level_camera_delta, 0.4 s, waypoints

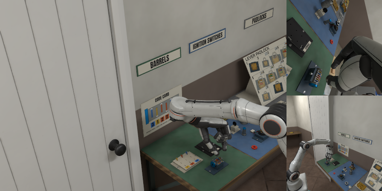R 260 1051 1316, 29 88 -37, 82 -4 57, 11, tips 21 44 177, 22 89 178, 9 62 106, -14 57 94, -30 56 85. Base. Camera 1144, -4 49 87, 100 8 0

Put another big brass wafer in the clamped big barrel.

R521452474500500500504t500498500i499503500m500500499r500500500l500500500 B500500500
